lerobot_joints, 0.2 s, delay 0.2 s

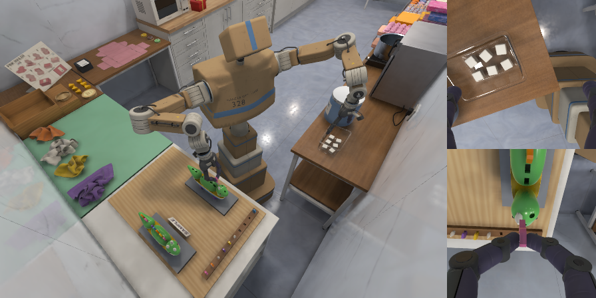R joints 131 64 -119 127 -75 8 41, 363 -356 1049, 25 9 -96, -35 94 -1, 1, tips 0 -8 145, 0 10 146. L joints 123 38 -126 88 -76 26 -135, 430 358 1042, 0 0 -100, 0 -100 0, 126, tips 0 75 146, 0 -74 147. Torso joints 543. Base. Camera 851 -525 1915, -56 26 -79, 49 87 -7
{"right_j1.pos": 131.1, "right_j2.pos": 63.8, "right_j3.pos": -118.6, "right_j4.pos": 126.6, "right_j5.pos": -74.8, "right_j6.pos": 8.1, "right_j7.pos": 41.4, "right_grip.pos": 1, "right_thumb_x.pos": 0.0, "right_thumb_y.pos": -7.9, "right_thumb_z.pos": 145.1, "right_index_x.pos": 0.0, "right_index_y.pos": 9.9, "right_index_z.pos": 145.8, "left_j1.pos": 123.4, "left_j2.pos": 37.9, "left_j3.pos": -126.5, "left_j4.pos": 88.2, "left_j5.pos": -75.8, "left_j6.pos": 25.7, "left_j7.pos": -134.7, "left_grip.pos": 100, "left_thumb_x.pos": 0.0, "left_thumb_y.pos": 74.6, "left_thumb_z.pos": 146.0, "left_index_x.pos": 0.0, "left_index_y.pos": -74.1, "left_index_z.pos": 146.5, "t1.pos": 543.0, "forward.pos": 0.0, "left.pos": 0.0, "turn_left.pos": 0.0}

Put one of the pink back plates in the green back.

{"right_j1.pos": 124.9, "right_j2.pos": 69.1, "right_j3.pos": -121.6, "right_j4.pos": 132.4, "right_j5.pos": -71.5, "right_j6.pos": -0.8, "right_j7.pos": 41.2, "right_grip.pos": 0, "right_thumb_x.pos": 0.0, "right_thumb_y.pos": 6.1, "right_thumb_z.pos": 137.9, "right_index_x.pos": 0.0, "right_index_y.pos": -12.2, "right_index_z.pos": 134.5, "left_j1.pos": 123.4, "left_j2.pos": 37.9, "left_j3.pos": -126.5, "left_j4.pos": 88.1, "left_j5.pos": -75.7, "left_j6.pos": 25.7, "left_j7.pos": -134.7, "left_grip.pos": 100, "left_thumb_x.pos": 0.0, "left_thumb_y.pos": 74.6, "left_thumb_z.pos": 146.0, "left_index_x.pos": 0.0, "left_index_y.pos": -74.1, "left_index_z.pos": 146.5, "t1.pos": 543.0, "forward.pos": 0.0, "left.pos": 0.0, "turn_left.pos": 0.0}
